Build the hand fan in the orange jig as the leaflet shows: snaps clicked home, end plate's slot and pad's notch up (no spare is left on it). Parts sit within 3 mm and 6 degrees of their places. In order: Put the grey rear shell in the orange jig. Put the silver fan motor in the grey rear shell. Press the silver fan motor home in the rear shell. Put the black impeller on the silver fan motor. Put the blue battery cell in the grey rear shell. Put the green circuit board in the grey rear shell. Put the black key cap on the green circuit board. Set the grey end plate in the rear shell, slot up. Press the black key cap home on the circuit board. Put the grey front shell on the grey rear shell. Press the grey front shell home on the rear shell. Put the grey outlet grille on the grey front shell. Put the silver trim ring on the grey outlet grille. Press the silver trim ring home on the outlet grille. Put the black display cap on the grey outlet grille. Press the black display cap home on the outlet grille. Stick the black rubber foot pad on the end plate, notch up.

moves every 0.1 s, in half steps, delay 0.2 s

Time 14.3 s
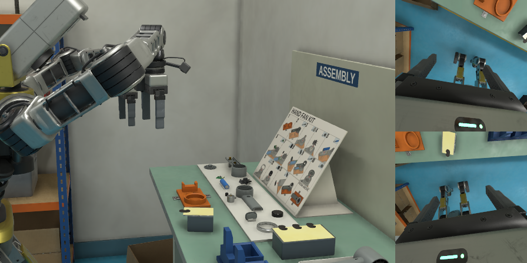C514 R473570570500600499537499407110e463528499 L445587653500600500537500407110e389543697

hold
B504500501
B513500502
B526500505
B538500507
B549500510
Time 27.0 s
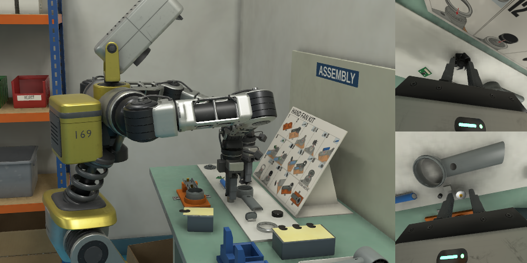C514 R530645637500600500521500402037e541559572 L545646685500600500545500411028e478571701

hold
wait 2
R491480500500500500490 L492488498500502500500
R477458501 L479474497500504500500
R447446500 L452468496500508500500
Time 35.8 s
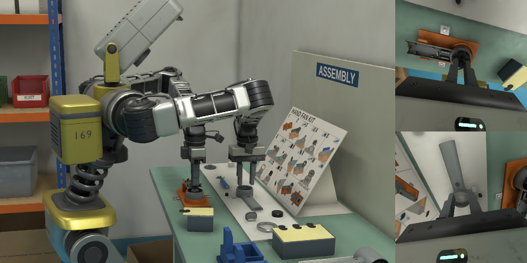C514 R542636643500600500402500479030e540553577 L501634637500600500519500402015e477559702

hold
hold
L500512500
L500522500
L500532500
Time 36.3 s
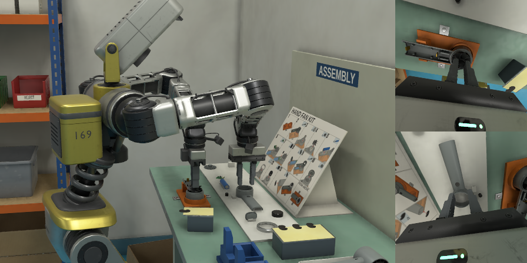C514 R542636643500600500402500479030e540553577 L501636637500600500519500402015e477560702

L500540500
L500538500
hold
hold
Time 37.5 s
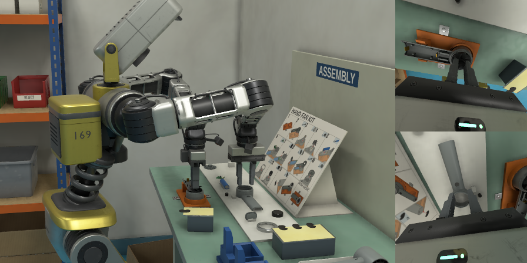C514 R542636643500600500402500479030e540553577 L501636637500600500519500402015e477560702

R500500500 L500500500
L500500500500500500510
hold
hold
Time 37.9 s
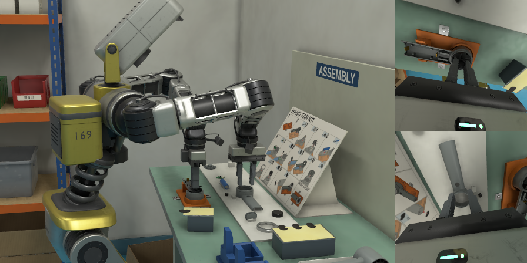C514 R542636643500600500402500479030e540553577 L501636637500600500519500402015e477560702

hold
L500496500
L501478503
L501462510500494500506
L505470540500466500500
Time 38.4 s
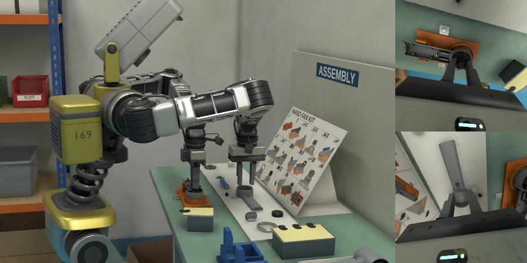C514 R542636643500600500402500479030e540553577 L500635637500600500519500402025e477560702

L510488572500438500500
L510502588499422502500
L511506591500420500500e442494550
L511508591500420500500
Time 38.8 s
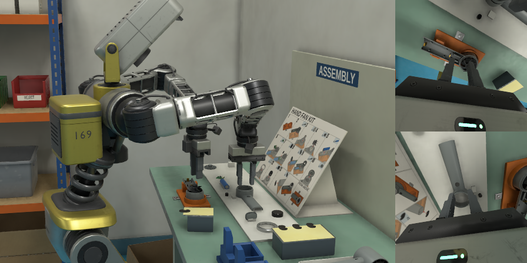C514 R542636643500600500402500479030e540553577 L502630648500600500548500412031e471557708

L513508592500420500500
L513510595500418500500
L513510595500418500500
L512508594500420500500
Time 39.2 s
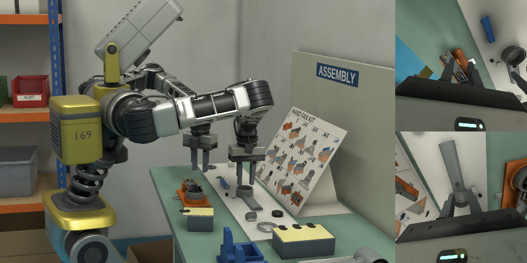C514 R542636643500600500402500479030e540553577 L505632667500600500589500455031e459557718

L511508591502420501500
L512508589502420501500e466500515
R498502503 L513510592500420500500e470500513
R489504519 L513508592500420500500
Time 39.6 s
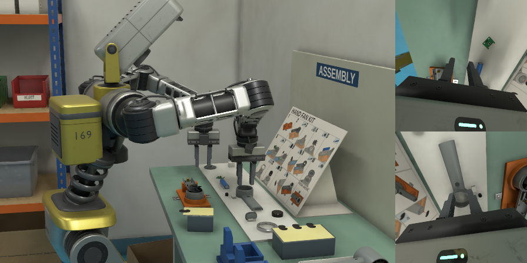C514 R542636643500600500402500479030e540553577 L508634687500600500599500514031e450559724

R478508543 L512510594500420500500
R464512569 L513510592500420500500
R456514587 L512508589501422498500
R451514596 L509506574503436499500
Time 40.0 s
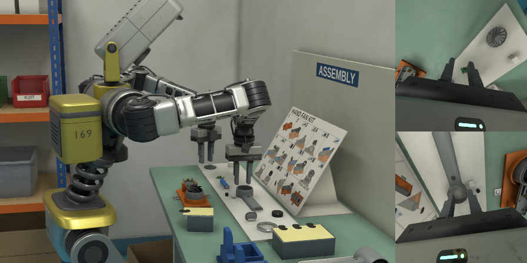C514 R539637650500600500402500479030e538554581 L511636707500600499573501568031e444560726

R452514594 L506506554502454501500
R460512576 L505502528500476500500
R470508554 L502500508
R484504528
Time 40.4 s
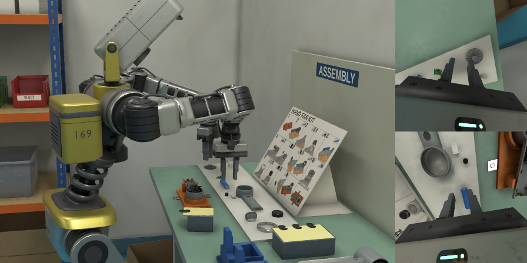C514 R529640669500600499402500479030e530561600 L513637721500600500538500592031e443562726

hold
hold
hold
R500500500500502500500
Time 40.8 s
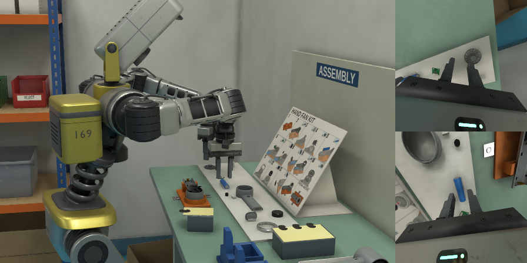C514 R526641675500600500402500479030e524564606 L513637722500600500538500593031e443562726

hold
R500500500
hold
R500502500
R501510498
R503518499
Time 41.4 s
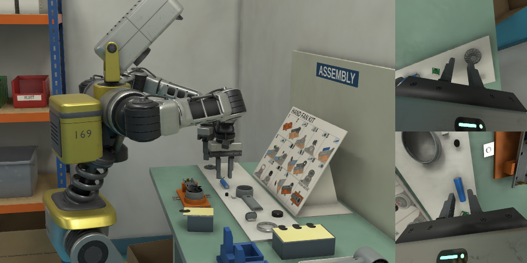C514 R526641675500600500402500480030e525564606 L513637722500600500538500593031e443562726

R503524499
R501522498
R501514498
hold
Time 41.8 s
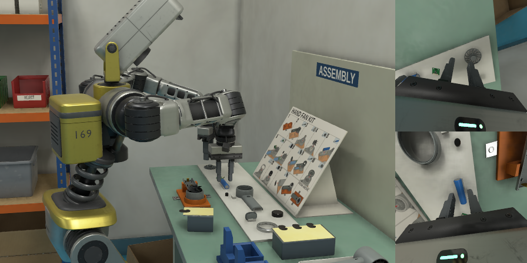C514 R526644675500600500402500480030e524566606 L513637722500600500538500593031e443562726

hold
R500500500500502500480
hold
hold
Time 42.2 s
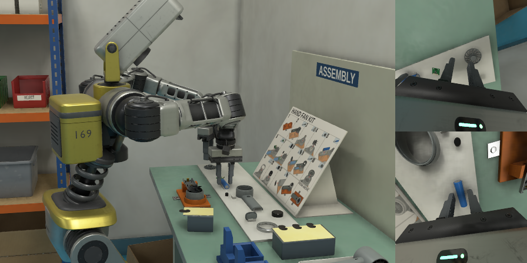C514 R526646674500600500402500480030e524567606 L513637722500600500538500593031e443562726

hold
hold
hold
R497482498
R487466495
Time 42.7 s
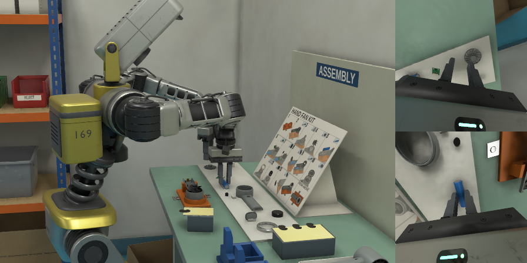C514 R526646674500600500402500481017e524567606 L513637722500600500538500593031e443562726

R461460483
R432464469
R420462462e509444480
R417464460
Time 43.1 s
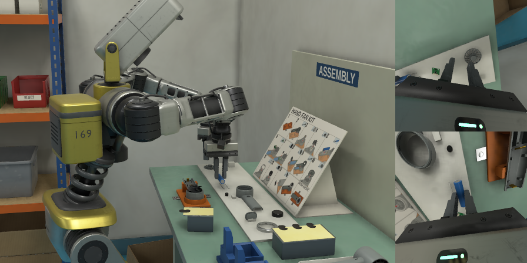C514 R521640672500600500402500481017e526562605 L513637722500600500538500593031e443562726

R416474458
R419484461
R440502471
R464516482
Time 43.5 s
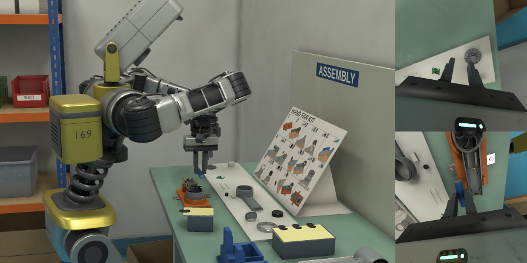C514 R503633663500600500402500481017e527551601 L513637722500600500538500593031e443562726

R484514491
hold
hold
hold
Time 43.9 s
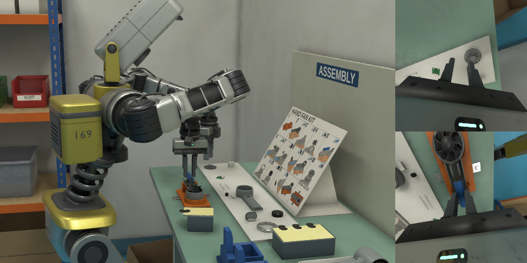C514 R496635660500600500402500481017e526550602 L513637722500600500538500593031e443562726

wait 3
R502510501
R502522501
R502526501
R500522500
hold
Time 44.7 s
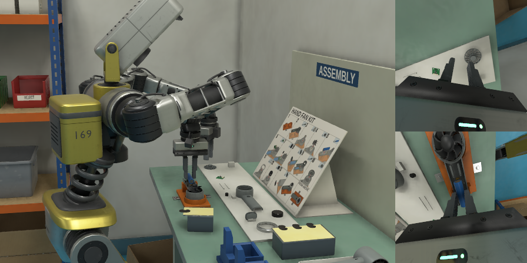C514 R496637660500600500402500481017e526551602 L513637722500600500538500593031e443562726

R498508499
hold
R498506499500500500500
hold
R498508499500500500510 L501500498
L508504486
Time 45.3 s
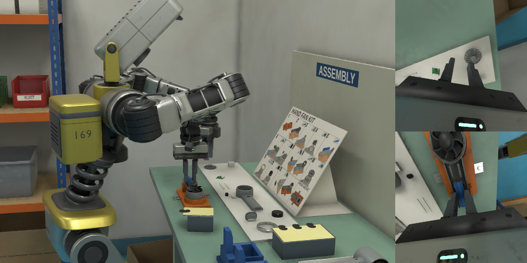C514 R496640660500600500402500481017e526552603 L513637721500600500538500593031e443562726

R500502500 L517508470e523498492
L527516448e537500487
L535520433500498500500e547504481
R500490500 L540522424e552510476
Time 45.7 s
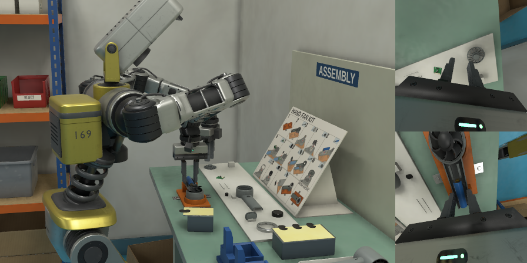C514 R496640660500600500402500481027e526553603 L514638718500600500538500593031e445562726

R500480500 L539522426e554512473
R500482500 L532516442e543508476
L520510461
L509506480
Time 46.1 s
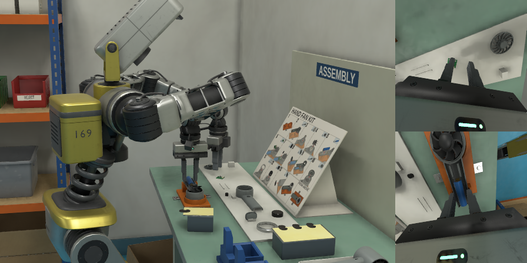C514 R496638660500600500402500481027e526551603 L522642703500600500537500593031e456564721

hold
hold
R499500502500500500473
hold
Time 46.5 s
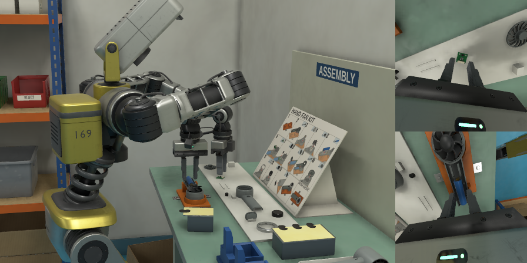C514 R496637660500600500402500481027e526551602 L525644698500600500537500593031e460565718

hold
hold
R500502500
R500510500
R500520500
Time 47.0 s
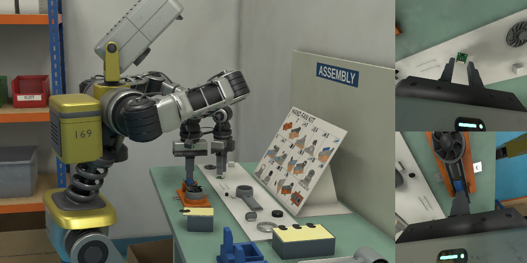C514 R496637660500600500402500481000e526551602 L525644698500600500537500593031e460565718

R501528498
R501534498
hold
R501534498
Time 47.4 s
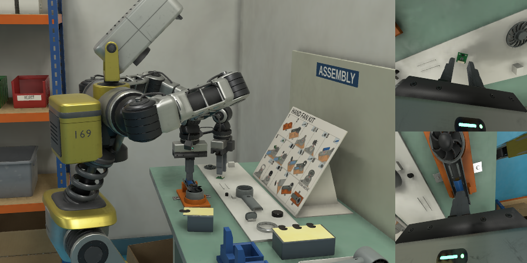C514 R496638660500600500402500481000e526552603 L525644698500600500537500593031e460565718

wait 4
L503502504
hold
hold
L503502502
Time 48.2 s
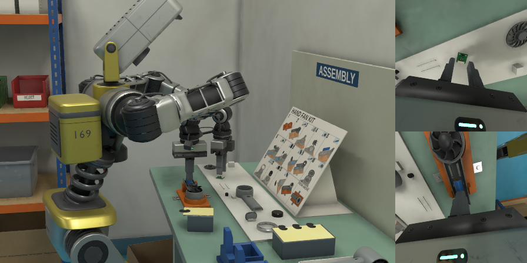C514 R496638660501600500402501481000e526552603 L525644698500600500537500593031e460565718

hold
R501530498
R501514498 L501510503
R506494494499496502520 L500518504
R525474468500476500500 L499522502
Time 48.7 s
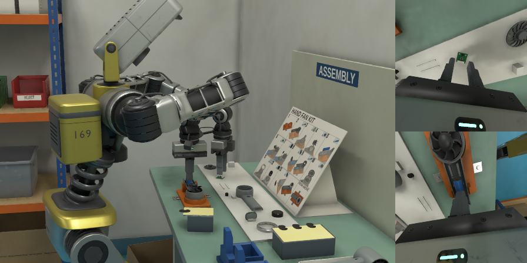C514 R496638660501600500402501481000e526552603 L525644698500600500537500593031e460565718

R548460440502454501500 L500518500
R565470417502440501500 L501512498
R571486409500434500500 L500506500500500500479
R569498410500434500500e537490401
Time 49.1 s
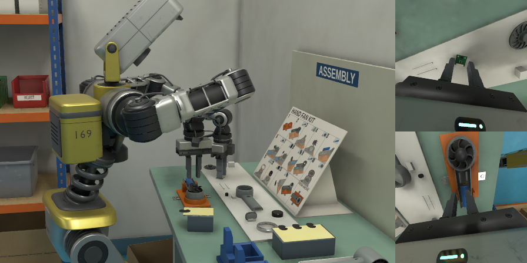C514 R501634654500600500407500464020e530548595 L525648698500600500537500593031e460567718

R564506414500436500500
R567512414500434500500
R570516411498430499500
R572520408499428497500
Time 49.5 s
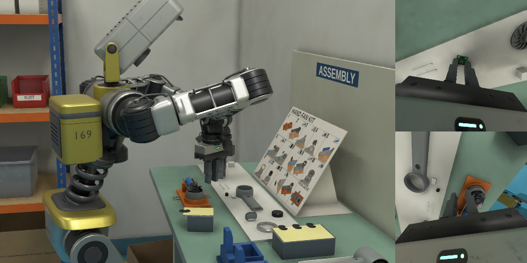C514 R515632635500600501434500425020e539546573 L525648698500600500537500593017e460567718

R571520407501428498500e501508395
R571518407500428500500
R568516412498432499500
R555514430498446499500e488522427
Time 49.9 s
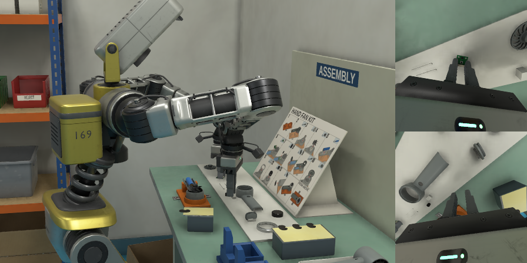C514 R530636615500600501479501402020e541549550 L525648698500600500537500593017e460567718

R537510454498464499500e492528449
R517506478498482499500
hold
R500500500
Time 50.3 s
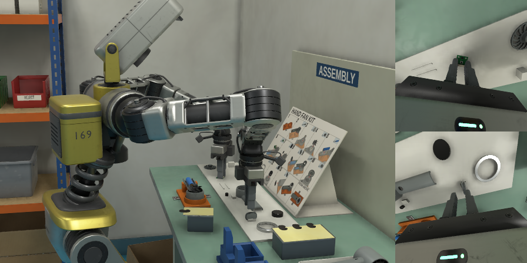C514 R542639599500600500519500402020e539553534 L525648698500600500537500593017e460567718

R499500502500500500500
hold
hold
R500500500
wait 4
L499500497
hold
L498500499
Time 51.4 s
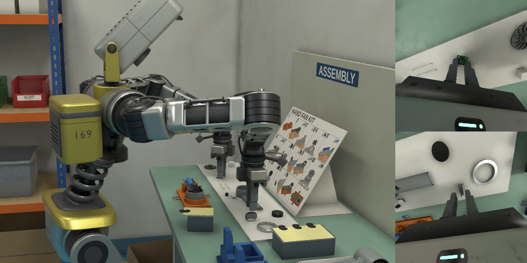C514 R542639598500600500521500402020e538554533 L525648698500600500537500593017e460567718

hold
hold
R500508500 L497484494500504500500
R501518498 L492470482500510500500
R499522497500502500500 L478466453500526500500
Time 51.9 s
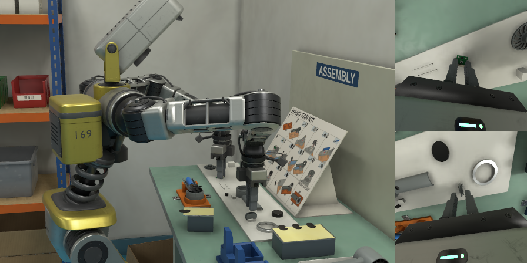C514 R542639598500600500521500402020e538554533 L524648698500600500537500593017e460567718

R501520498 L464472425500542500500
R500512500 L458474412502550501500
R500504500500500500480 L457472409500552500500e508476493
L457474409499552502500e512474491
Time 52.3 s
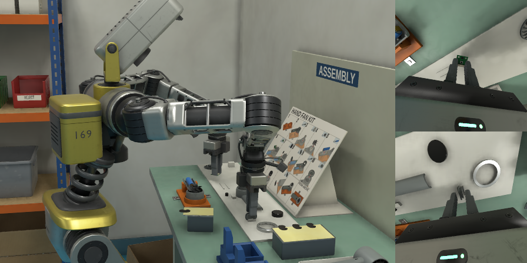C514 R542643598500600500520500402020e539556533 L519641686500600500557500582017e459563719

L455474408499554502500
L455476408499552502500
L457478409500550500500
L458482412500552500500
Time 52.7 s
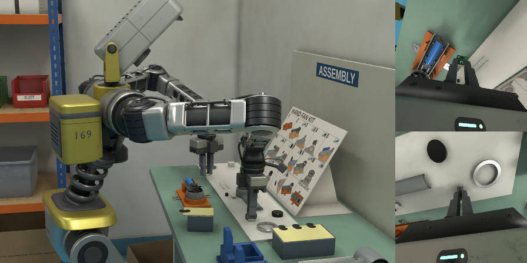C514 R542644598500600500521500402007e539556533 L509635667500600500585500553017e461558717

L461488418499552502500
L472508443499534502500
L485528469
L495526488
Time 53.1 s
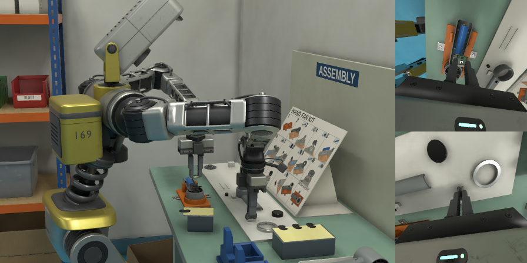C514 R542643598500600500520500402007e539556533 L500632649500600500598500519017e468556711

L499510497
hold
hold
hold
hold
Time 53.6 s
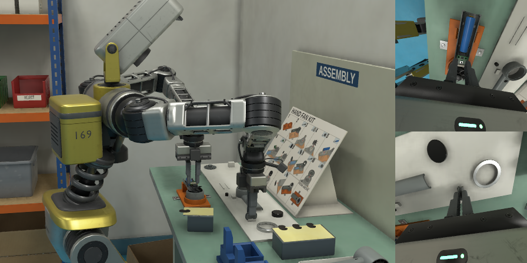C514 R542643598500600500521500402007e539556533 L499636647500600500598500517017e471559709

hold
L500508500
L500516500
L500518500
L500514500
L500508500
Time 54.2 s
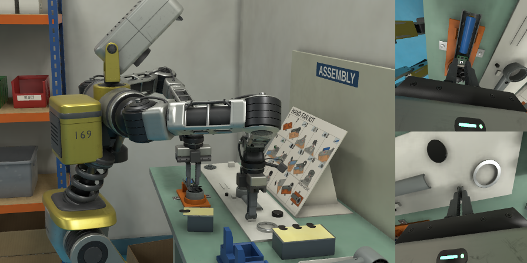C514 R542643598500600500520500402007e539556533 L499638647500600500598500517017e471560709

hold
hold
R498476503 L500502500500500500510
R497454510 L500502500500500500509
R492458530
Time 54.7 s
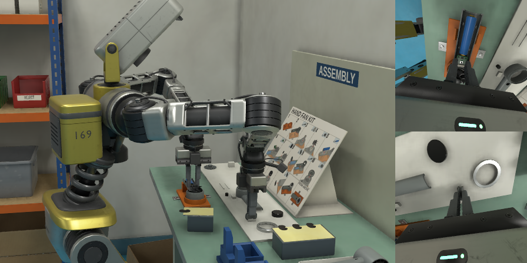C514 R542643598500600500520500402007e539556533 L499639647500600500598500517017e471561709

R488476546 L500496500
R492490535 L500480500
L504460500500498500497
L521446503500488500500e497464498
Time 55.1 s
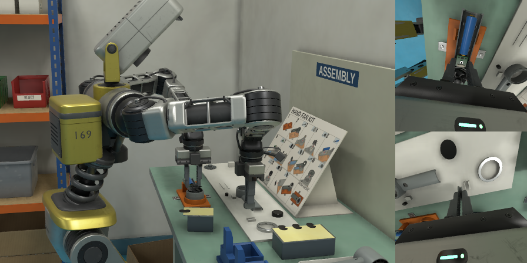C514 R541636604500600500521500402007e540553537 L499640647500600500598500517026e471561709

L544446507500476500500
L571472512500460500500
L588504515500450500500
L593530513500446500500
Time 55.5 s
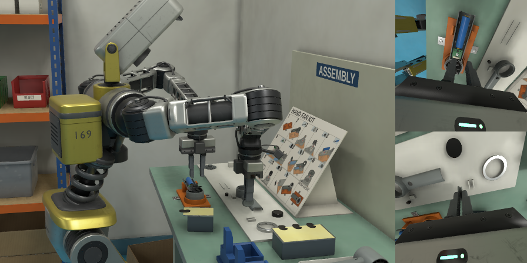C514 R541635605500600500520500402007e540553538 L504630647500600500597500526023e471555708

R499500502 L587542512500450500500
L561542509501464498500
L533536507501480498500
L514522503
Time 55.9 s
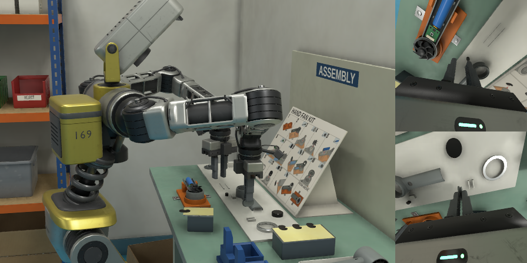C514 R541636605500600500520500402007e540553539 L522634650499600500580501560023e477559702

hold
L500502500
hold
hold
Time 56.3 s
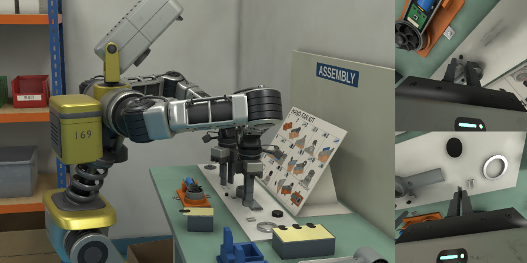C514 R540636606500600500520500402007e540553539 L527639651500600500575500567023e479562700

hold
hold
L500520500
L503538499
L503544499
